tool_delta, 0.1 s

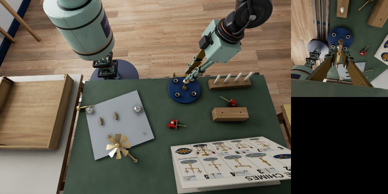R 144 644 402, -35 94 -2, 3 -1 -100, 21. Camera 1602, -9 91 41, 100 10 0

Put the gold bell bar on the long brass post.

R500500500500500500515
